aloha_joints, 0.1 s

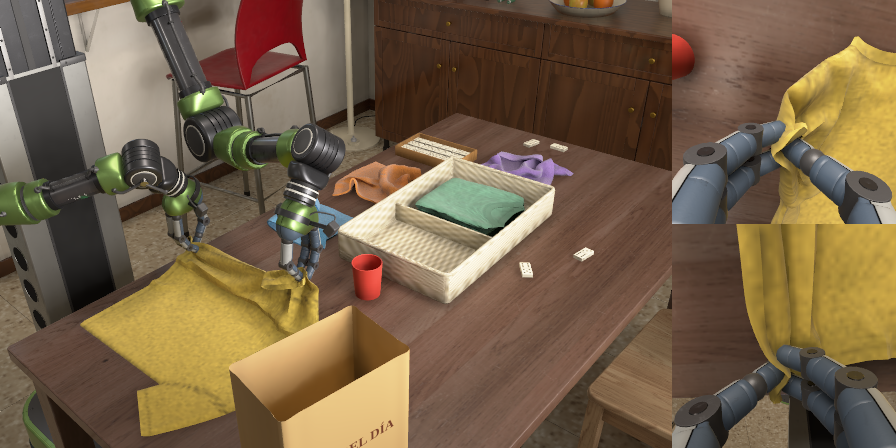R joints -47 -10 117 29 -74 137, 291 88 68, 0 5 -100, 0 -100 -5, 0, tips 0 -8 146, 12 3 148, -12 2 147. L joints -5 23 85 40 -97 109, 603 108 117, 0 0 -100, 10 -100 0, 0, tips 0 7 146, 12 -6 147, -12 -6 147. Torso joints 612. Base. Camera 1406 -639 864, -59 63 -51, 74 67 -4
[-0.081, 0.396, 1.487, 0.694, -1.698, 1.908, 0.00, 0.000, 0.007, 0.146, 0.012, -0.006, 0.147, -0.012, -0.006, 0.147, -0.825, -0.181, 2.035, 0.502, -1.291, 2.395, 0.00, 0.000, -0.008, 0.146, 0.012, 0.003, 0.148, -0.012, 0.002, 0.147, 0.612, 0.000, 0.000, 0.000]

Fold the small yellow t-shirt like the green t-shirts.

[-0.031, 0.373, 1.479, 0.676, -1.642, 1.918, 0.00, 0.000, -0.025, 0.124, 0.012, 0.020, 0.132, -0.012, 0.019, 0.132, -0.862, -0.153, 1.993, 0.473, -1.273, 2.424, 0.00, 0.000, 0.024, 0.125, 0.012, -0.024, 0.131, -0.012, -0.023, 0.132, 0.612, 0.000, 0.000, 0.000]
